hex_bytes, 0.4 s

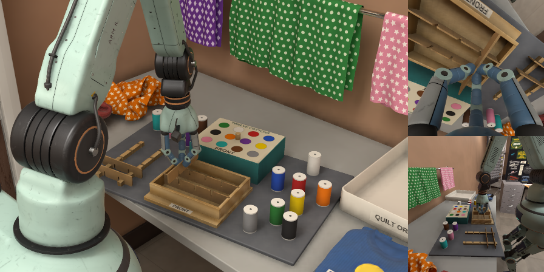R -53 732 1143, 5 100 -3, -85 5 52, 0, tips 0 -9 146, 6 4 146, -6 4 146. Base. Camera 1603, 0 50 86, 100 0 0

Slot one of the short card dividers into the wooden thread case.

7F57F287A80080281BFE9800800800800800800800800800800800800
